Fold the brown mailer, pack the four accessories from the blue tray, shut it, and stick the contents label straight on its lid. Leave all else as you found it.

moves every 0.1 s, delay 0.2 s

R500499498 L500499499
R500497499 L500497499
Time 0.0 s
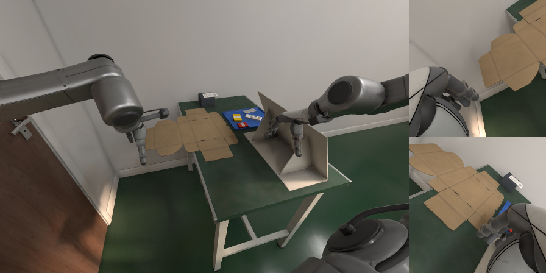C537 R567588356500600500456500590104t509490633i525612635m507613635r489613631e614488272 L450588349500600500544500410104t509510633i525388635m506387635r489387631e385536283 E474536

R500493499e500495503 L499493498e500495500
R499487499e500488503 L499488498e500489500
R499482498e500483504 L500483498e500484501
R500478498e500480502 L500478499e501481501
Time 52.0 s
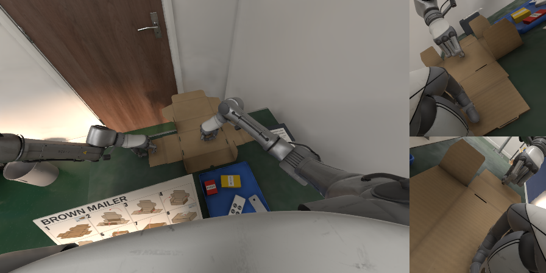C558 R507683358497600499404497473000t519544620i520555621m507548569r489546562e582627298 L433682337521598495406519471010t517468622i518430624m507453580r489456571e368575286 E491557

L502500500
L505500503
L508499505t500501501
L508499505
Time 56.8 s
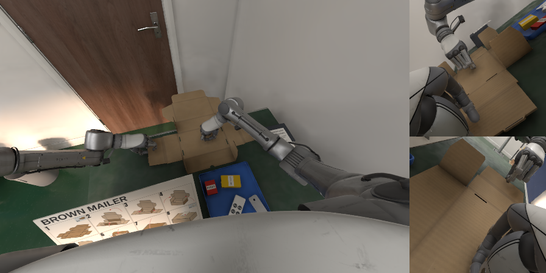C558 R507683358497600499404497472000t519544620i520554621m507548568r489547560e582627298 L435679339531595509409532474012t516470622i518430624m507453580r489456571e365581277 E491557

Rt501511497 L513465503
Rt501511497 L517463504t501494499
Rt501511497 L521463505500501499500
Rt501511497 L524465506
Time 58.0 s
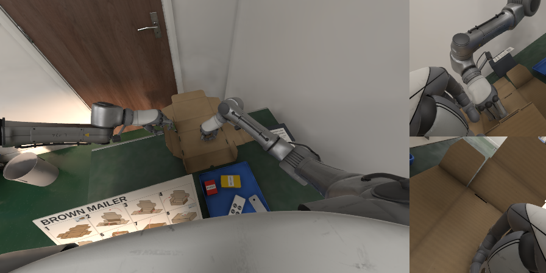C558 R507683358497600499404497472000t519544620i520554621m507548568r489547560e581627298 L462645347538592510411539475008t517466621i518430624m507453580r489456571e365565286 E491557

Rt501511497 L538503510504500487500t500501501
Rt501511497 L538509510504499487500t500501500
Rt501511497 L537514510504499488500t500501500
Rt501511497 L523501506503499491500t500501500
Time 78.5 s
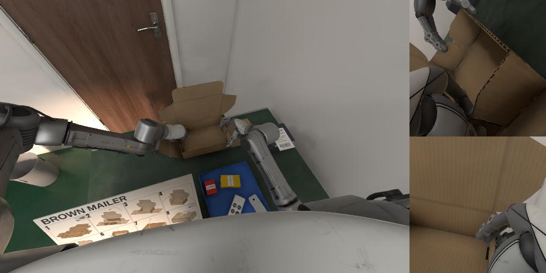C558 R527668355453588501486492599094t510498634i524607636m510610634r488613631e580645248 L470675355490594534404500473000t519456622i520442623m507451566r489454560e385579303 E491557

Rt499498499i500503499 Lt504480490i503517490
Rt499498499 L498504498t502490496i501509496m500500501
Rt499498500i500503499m496501500 L498501498t500501500i500501500
L498498498i501500500
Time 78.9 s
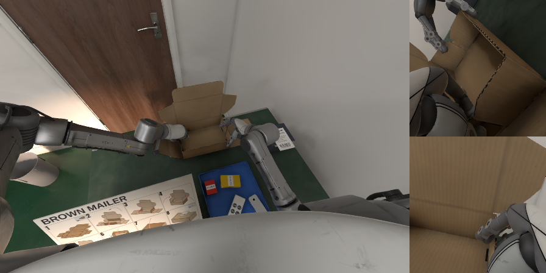C558 R527668355453588501486491599096t510496634i525607636m510609635r488609631e579645248 L470675355490594533404500473000t519456622i520442623m507451566r489454560e385579303 E491557

Rt500501500 L499496499t500501500i501500499
Ri500504499 L499484500498500499500t500501500i500500499m500500499
Rt500501500i500504499m496502500 L499468501496501499500t500502499i500499499m500501500r500500501
L495459502495501498500t499506500i499495500m500501502r500501502
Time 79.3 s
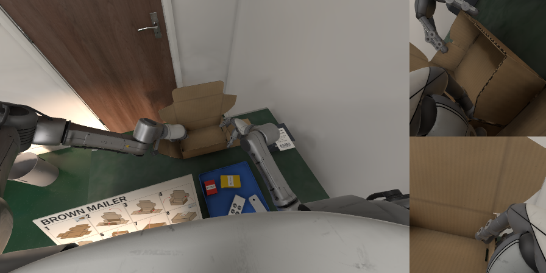C558 R527667355453588502486491599100t509491633i525607637m510609635r488609631e580645248 L469675354490594533404500473000t518457622i520440624m507451567r489454560e385578302 E491557

L488459500493500497500t499508500i499491500m500502507r500502505
L481462498493499496500i499493500m500502508r500503507
L475465497493499495500t499504500i499497500m500501508r500502507
L469472501493499494500m500500506r500500505
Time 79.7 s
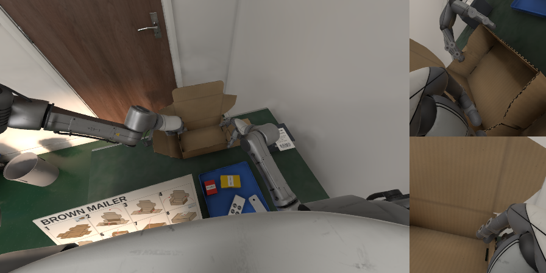C558 R527668355453588502486491599103t509491633i525611635m510610635r487609631e579645248 L467659354494596526404501474003t517463622i519435623m507452570r489455563e381561305 E491557

R500506499 L465479509494499495500r500500503
R500506499 L473488510496500496500m500500502r500500502
L488495506
L497499502499500500500m500500501
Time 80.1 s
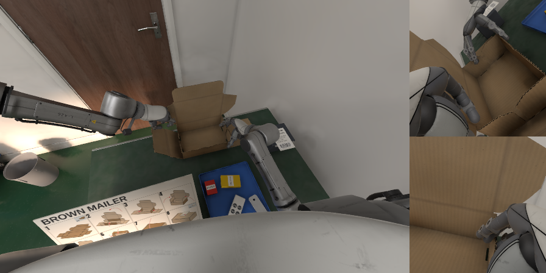C558 R527668355453588502486491599104t509491633i525611635m510610635r487609631e580645248 L455647355501598518404506472008t517467622i518431623m507453579r489456570e375545300 E491557

L501499500
hold
Lt500501502i500498503
Lt498509508i498488510
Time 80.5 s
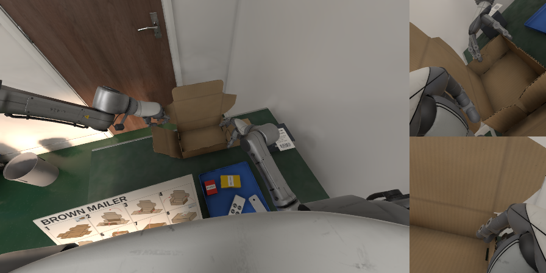C558 R527668355453588502486491599104t509491633i525611635m510610635r487609630e579645248 L451646356503599516404507472008t517467622i518431623m507453580r489457571e375543299 E491557

Lt495524512i498472512
Lt494534509i499466507
Lt494532502i500473500
Li500486498
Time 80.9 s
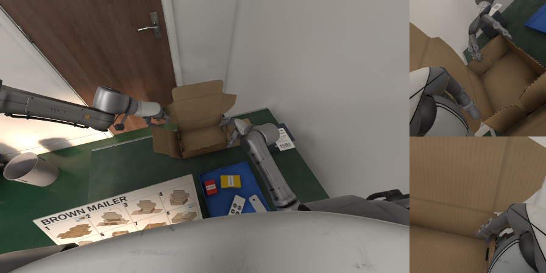C558 R527668355453588502486491599104t509491633i525611635m510610635r487609630e579645248 L452646356503599516404507472027t514478631i516416634m507453580r489457571e375543300 E491557

hold
hold
Rm498500501 L498500497500499499500t500499500
R500504501494500500500t500501501i500501500m498501501r501498501 L486501484500495494500t501494501i500503501
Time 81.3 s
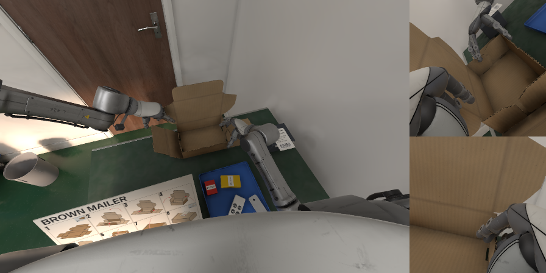C558 R527668355453588502486491599104t509491633i525611635m510610635r487609630e579645248 L452646356503599516404507472072t509509633i516388634m507453580r489457571e375543300 E491557

R499502502491500499500t500500501r501501501 L473502470500490488500t501491501i500507501
Rt500501500i500502499m497502500 L465502464501488485500t501490500i500509501
R499504500t500502500r501503500 L464502463501488485500t501490500i500510500
Rt500503501m496502500r502504500 L465502463501488485500t501496500i500509500
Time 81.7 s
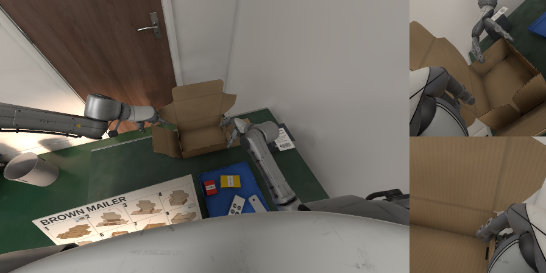C558 R526667355453588498486495599104t509488632i525610636m512610635r487609631e579645250 L446646349510598516408515465064t510503634i516392635m507453580r489457571e364550288 E491557

Rt498490496i500501500m494499501r502502500 L468506466501489486500t500497500i500504500
R501506500500499501500t497497499i499494502m495494501r502497500 L477520478501492491500t500497500i500504500
R501508500503499502500t497512503i499487503m495490501r502494500 L489532490500496496500t500493500i500506500
R502508500502500501500t498522506i499484503m496488501 L497524498t500500499i500500499
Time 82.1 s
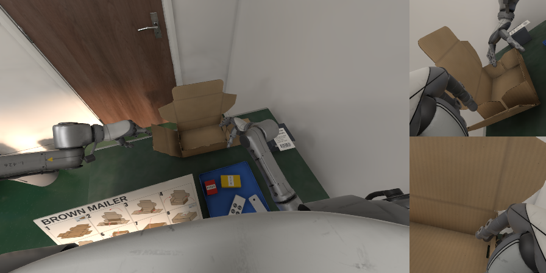C558 R527667356454589497486496599104t508485631i525609636m511612635r487613631e580645251 L432648334528594520420534450050t511495634i516404636m507453580r489457571e350565256 E491557

Rt497512503i500493501m496487500r502495500 L500509500t500499500i500501500
Rt498507499i500495497m496488500r502493500 Lt500501500i500499500
R501505497t499503499m496489500r502490500
R501504497498500501500t499502500i501498497m496492500r502486501
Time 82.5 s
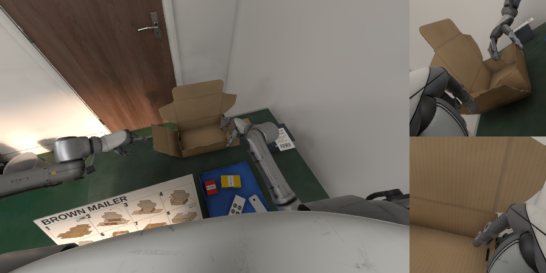C558 R527668356453588501486491599088t509495634i524593639m511605635r487609631e580645249 L429657332531593521424537447046t512492634i516406635m507453580r489457571e351574251 E491557

Rt499504503i501496499m496489501r502484501
Rt500504502r503482501
Rt500503501i500498500m497494500r503481501 L502498499
Rt500501500i500501500r503483500
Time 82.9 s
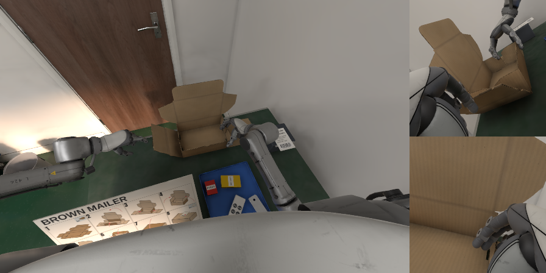C558 R527668356453588501486492599081t509494634i525589636m510594635r486604631e580645249 L429657332531593521423537447046t512492634i516407635m507453580r489457571e351574250 E491557

hold
Rt499500500 L501499499
Ri500501500
Rm497499500 L510499503501502498500
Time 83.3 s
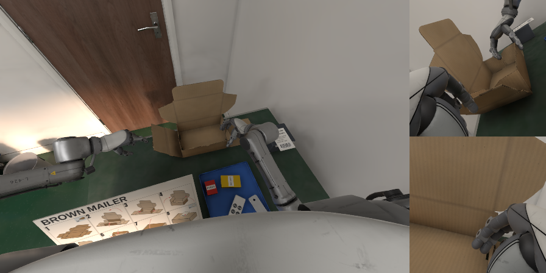C558 R527668356453588500486492599078t509494634i525588636m510589635r486595632e580645249 L429656332531593521423537447046t512492634i516407635m507453580r489457571e351573250 E491557

Rt500501500 L525498512503507496500
L535495518503510495500
L538491519503511496500
L538489517502511496500
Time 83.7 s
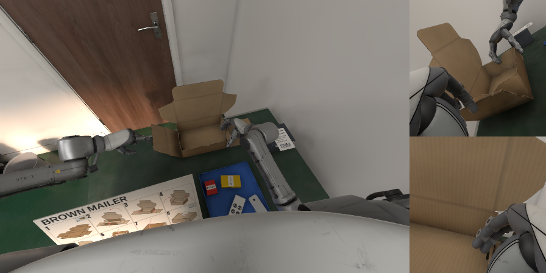C558 R527668356453588500485492599081t509493634i525589636m510590635r486595631e580645249 L434656334535591521422541452046t512492634i516407635m507453580r489457571e352575254 E491557

L538489514502511496500
L537492512502510496500
L535496512501509496500
L533500510501506496500
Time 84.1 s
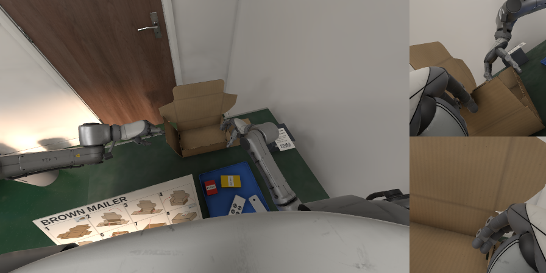C558 R527668356453588500485492599081t509492633i525589636m510590635r486593631e580645249 L450652341544588518418547467046t512492634i516407635m507453580r489457571e359576270 E491557

L530503508501503496500
L527507506501501497500t500498500i500503500
L525510505501500498500t500496500i500503500
Rr502500500 L523512505501499500500
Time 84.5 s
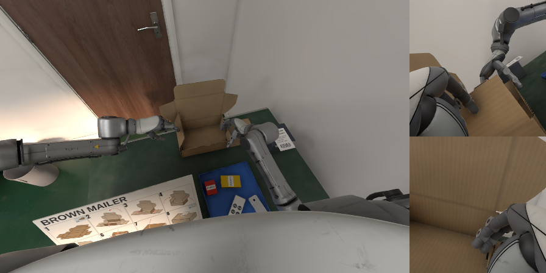C558 R527668356453588500485492599081t509492633i525589636m510590635r486591631e580645248 L465652346551585515419553475045t512492634i516409635m507453580r489457571e366581280 E491557

L520514505500499504500t500497500
L516515504497500509500t500499500i501501500
L510514503495500515500t500495500i501506500m500500498r500500498
L506512502495500518500t500490499i501511499m500500496r500500497
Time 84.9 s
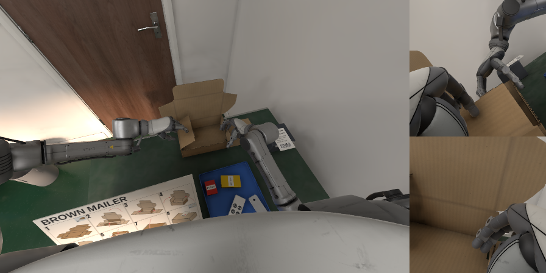C558 R527668356453588500485492599082t509492633i525589636m509591635r487588631e580645249 L474657348551585515419553475039t512488634i516413635m507453580r489457571e373588285 E491557

L504511500495500519500t500489499i501515498r500500497
L503510500495500519500t500495500i500508499m500500497r500500497
L503510500494500518500t500495500i500506500m500500497r500499497
L503509500494500518500t500493500i500507500m500499498
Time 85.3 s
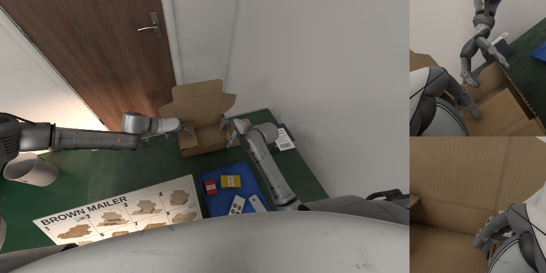C558 R526668356453588500485492599082t509492633i525589636m510591635r487588631e580645249 L476663349529595509409530472030t513483634i517420635m507453576r489457568e379577297 E491557

L502508500494500519500t500494500i500505500
L502507500494500519500t500493499i500505499m500500501
L502506500494500519500t500493499i500504500r500500501
L501504500495500516500t500493499i501503500
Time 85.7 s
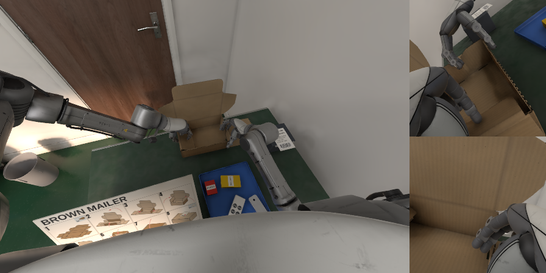C558 R526668356453588500485492599082t509492633i525589636m510591635r487588631e580645248 L476667349503600501404503471024t514480634i517427635m507453574r489456565e393561312 E491557

L499502499497500510500t500492499i501504500
L498501498499500505500t500491499i501505499
R500503499 L498500498499500503500t499491499i500507499
L498500498499500503500t500491498i501509498
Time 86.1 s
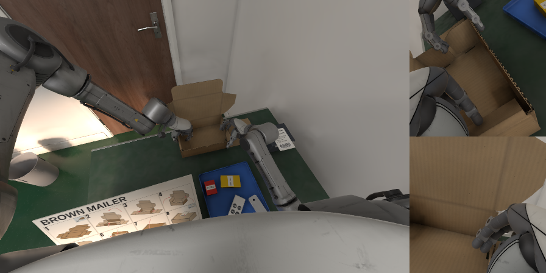C558 R526668356453588500485492599082t509492633i525589636m510591635r487588631e579645248 L474669349482598494406481471018t514476634i517431634m507453574r489456566e411547322 E491557

L498500498499500503500t499490498i501511497r500500499
L498500499499500503500t499490498i501513497m500500499
L498500499t499490498i502512497
L498500498499500502500t499488497i502511496
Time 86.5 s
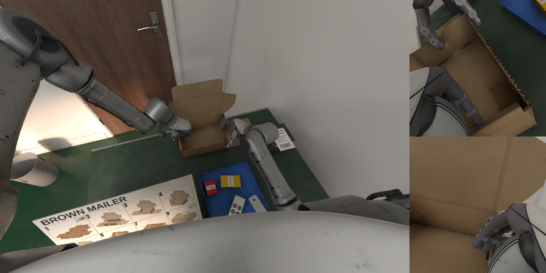C558 R526668356453588500485492599082t509492633i525589636m510591635r487588631e579645248 L473669349478597493407477471011t515470633i517434634m507453575r489456566e415544323 E491557

L498499498499500503500t499487497i502512496m500499499r500500499
L499499499t499488497i502512496
Lt499487496i502512496m500500499r500499499
Lt499486496i502512496m500500499r500499499
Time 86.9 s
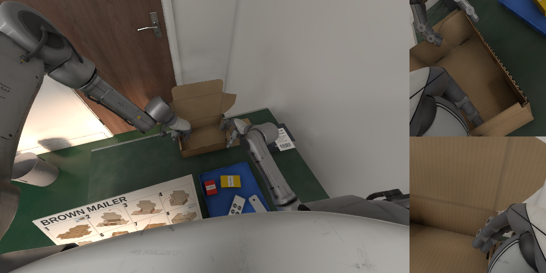C558 R526668355453588500485492599082t509492633i525589636m510591635r487588631e580645248 L473669348475596492408473472003t516465632i518440633m507453573r489456565e419542324 E491557

Lt499485495i502513495
Lt499483495i502515494m500500499r500500499
Lt499481494i502517493m500500499
Lt499480493i503518492m500500499r500500499
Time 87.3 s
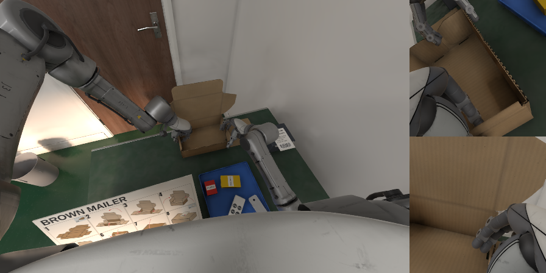C558 R526668356453588500485492599082t509492633i525589636m510591635r487588631e580645248 L472669348474596492408473472000t516464632i519443633m507452572r489455564e419541324 E491557

Lt500478492i504520491m500500499
Lt500476491i504521490m500499499r500499499
L499501499t500475491i504522490m500499499r500499499
Lt500474490i505523489m500500499
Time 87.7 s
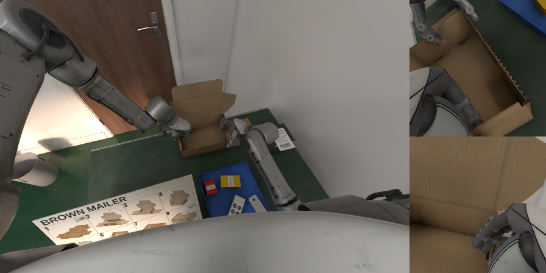C558 R526668356453588500485492599082t509492633i525589636m510591635r487588631e579645248 L472669348474596492408473472000t516464633i518443633m507452571r489455563e419541324 E491557

Lt500473489i504524488m500500499r500500499
Lt500472488i505525487m500500499r500500499
Lt500471488m500500499
L498501498500500500500t499474490i504523488m500500499r500500499
L498501498502501494500t499477491i504520490
L497502497504501487500t498480492i503518491
L495502497505500483500t498481494i503516493
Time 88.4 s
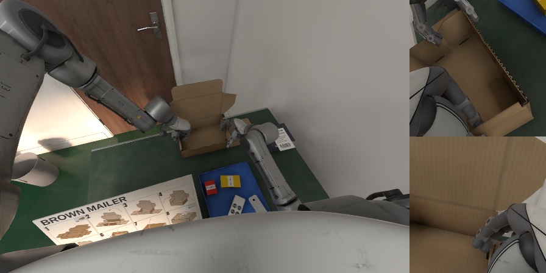C558 R526668356453588500485492599082t509492633i525589636m510591635r487588631e579645248 L472669348474596492408473472000t516463633i518443634m507452569r489454561e418542324 E491557

L495503497505500484500t497483494i502515493
L497507497503500490500t497485495i499514494
L499511498t497486495
L500514499t497487496
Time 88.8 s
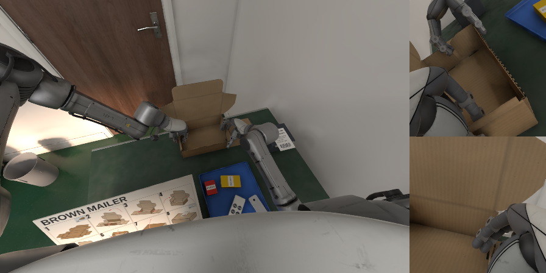C558 R527668356453588500485492599082t509492633i525589636m510591635r487588631e580645248 L472669348495600499404495471000t517462633i523443635m507452568r489454560e397555315 E491557

L501517499t497487496i500514494
L500517499t501486496
L499518499t501485495i500511495
L498517498t501484495
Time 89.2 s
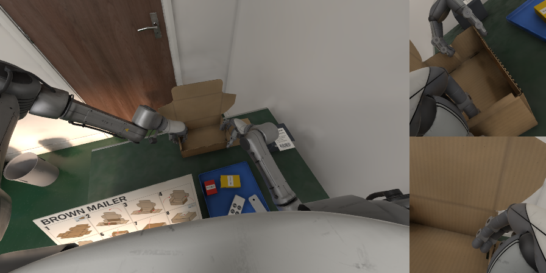C558 R526669356453588500485492599082t509492633i525589636m510591635r487589631e579645249 L472672349498600500404498471000t516464633i520445634m507451566r489454560e394561313 E491557

L498517498t501483495
Lt502483495m500500504
L497516498t502483495
Ri500501500m498498500r501500500 Lt502483495
